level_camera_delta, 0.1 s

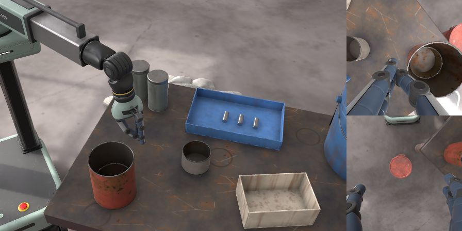R -464 659 603, 0 100 0, 87 0 49, 126, tips 0 -75 146, 12 74 147, -12 74 147. L -95 863 808, 14 98 -13, -85 5 -52, 0, tips 0 -17 144, 12 -20 157, -12 -20 158. Camera 1813, 2 69 73, 100 -3 0

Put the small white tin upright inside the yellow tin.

R500500500 L560501527492477492500t500480481i500504500m500507499
